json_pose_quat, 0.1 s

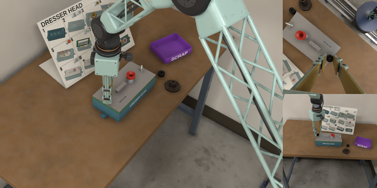R 832 -192 109, 0 0 -100, -54 84 0, 28. Camera 202 599 1249, 35 -57 -74, -81 -58 7
{"arm": {"position": [0.832, -0.192, 0.109], "rotation": [0.001, 0.279, -0.960, 0.001], "gripper": 0.028}}

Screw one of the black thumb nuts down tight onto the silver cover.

{"arm": {"position": [0.833, -0.192, 0.109], "rotation": [-0.002, 0.112, -0.994, 0.002], "gripper": 0.018}}
